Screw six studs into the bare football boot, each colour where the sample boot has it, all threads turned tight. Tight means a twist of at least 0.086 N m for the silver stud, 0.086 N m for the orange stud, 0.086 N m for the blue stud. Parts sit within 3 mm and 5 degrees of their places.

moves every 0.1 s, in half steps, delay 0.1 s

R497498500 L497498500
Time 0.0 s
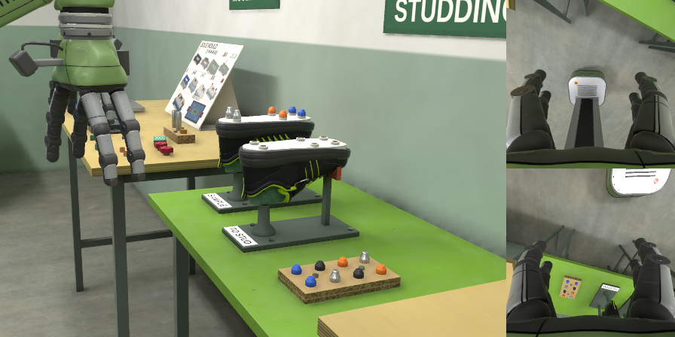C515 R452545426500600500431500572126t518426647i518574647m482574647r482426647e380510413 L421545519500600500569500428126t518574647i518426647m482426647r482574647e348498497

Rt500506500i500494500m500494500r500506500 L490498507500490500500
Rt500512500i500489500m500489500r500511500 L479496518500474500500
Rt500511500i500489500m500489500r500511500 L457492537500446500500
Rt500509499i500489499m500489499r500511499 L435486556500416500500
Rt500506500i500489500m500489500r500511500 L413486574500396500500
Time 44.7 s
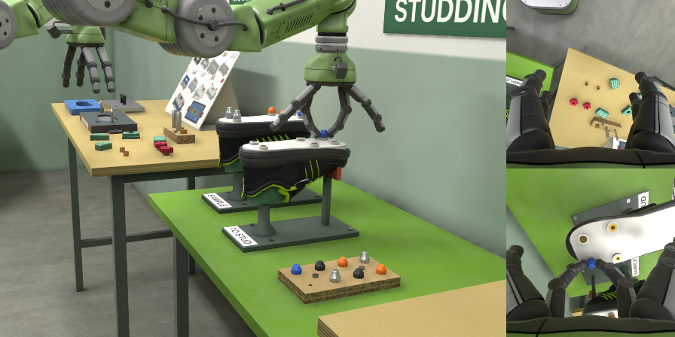C515 R535553522500600500400500506126t518402631i518604628m482513649r482486648e477505473 L402541598500600500431500572126t518574647i518426647m482426647r482574647e371506533

R489500500500568500500r500514495
R493500499500538500500r500518492
R496500499
hold
hold
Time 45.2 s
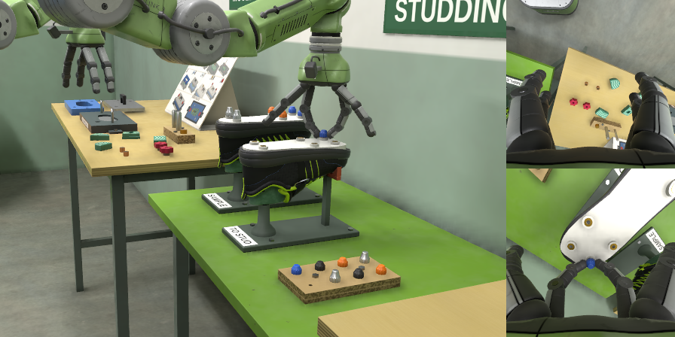C515 R534553522500600500407500538126t518402631i518604628m482513649r482486648e476507473 L402541598500600500431500572126t518574647i518426647m482426647r482574647e371506533

R492500500500544500500
R486500506500590500500
R484500510500612500500
R487500510500606500500
R491498506500568500500
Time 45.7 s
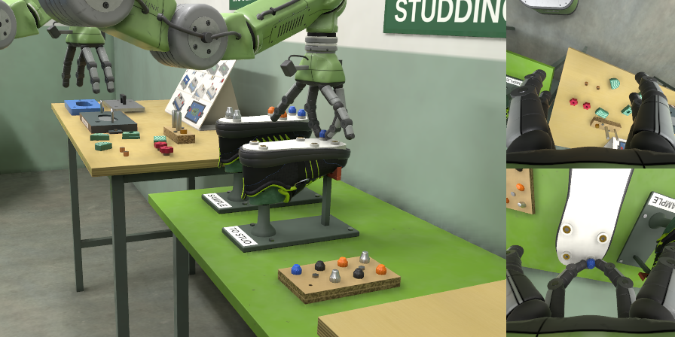C515 R531553524500600500452500588126t518402631i518604628m482514649r482487647e475508474 L402541598500600500431500572126t518574647i518426647m482426647r482574647e371506533

hold
hold
hold
R496500504501544501500
R494500511500590500500
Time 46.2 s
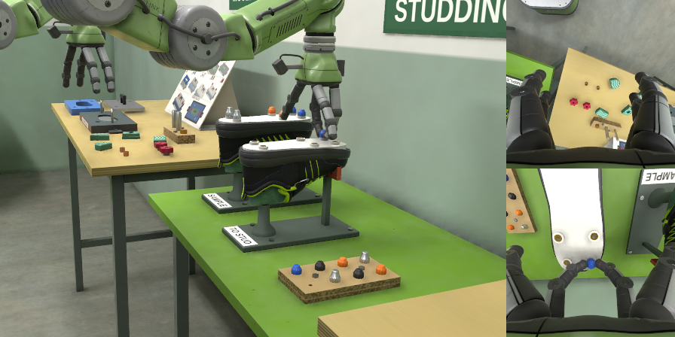C515 R531553525500600501472499596126t518402631i518604628m482514649r482487647e475508475 L402541598500600500431500572126t518574647i518426647m482426647r482574647e371506533

R496498516500612500500
R497500514500606500500
R499500507500568500500
R497498500500528500500
hold
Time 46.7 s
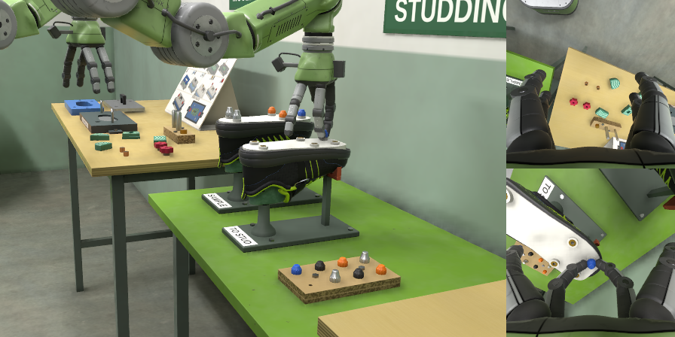C515 R531553528501600500541500591126t518402631i518604628m482515649r482488647e475507477 L402541598500600500431500572126t518574647i518426647m482426647r482574647e371506533

hold
R500500503501544501500
R504500510501588501500
R508500511500610500500
R508500509500606500500
